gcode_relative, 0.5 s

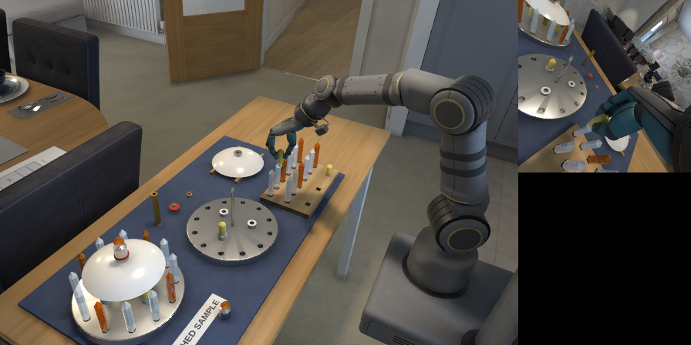R 502 -69 1007, 0 0 -100, 95 30 0, 11, tips 13 28 104, 20 50 105, 5 52 105. Base. Camera 143 774 1607, 36 -72 -59, -88 -47 4

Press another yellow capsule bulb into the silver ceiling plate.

G91 G1 X62.1 Y88.5 Z-34.4 A-0.4 B-0.2 C2.7 S0.0
